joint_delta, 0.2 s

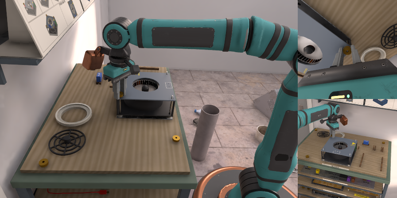R joints 8 1 96 0 84 24, 660 -78 121, 0 1 -100, 52 85 1, 23. Camera 528 585 560, 3 -83 -56, -99 -8 7

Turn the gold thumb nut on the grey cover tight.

R499501499499504831495
